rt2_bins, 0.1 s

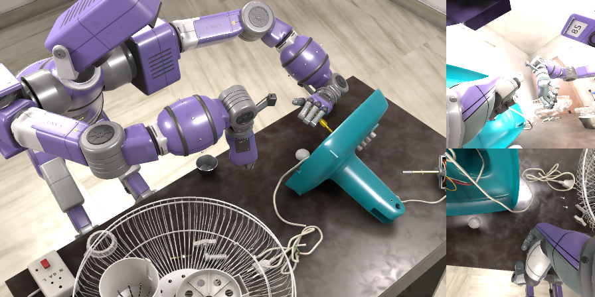R 433 253 92, -65 37 -67, 62 -26 -74, 16, tips 17 25 106, 17 68 107, 6 44 74, -10 40 66. L 466 402 80, 20 -91 -36, -44 24 -86, 0, tips 54 -100 78, 23 -46 56, 5 -44 52, -13 -42 48. Camera 1203 -369 1143, -55 40 -73, 61 79 -3

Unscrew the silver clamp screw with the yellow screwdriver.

0 128 128 128 128 128 128 214 128 128 128 128 128 128 128 128 128 128 128 128 126 129 125 138 128 122 255 128 128 128 128 128 128 128 128 128 128 128 128
